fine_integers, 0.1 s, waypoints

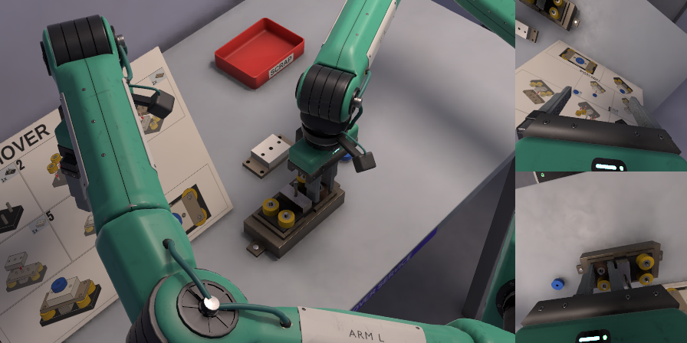R 443 -57 57, 0 1 -100, 34 94 1, 25. L 661 181 251, 0 0 -100, 0 100 0, 110. Camera 172 745 1073, 28 -59 -76, -91 -42 -1
44343,-5730,5657,-5444,-30931,-161,2468,66094,18135,25094,0,-31397,-3,11000

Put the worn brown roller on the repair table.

44343,-5730,7657,-5622,-30933,-31,0,66092,18134,25101,0,-31406,-8,11000
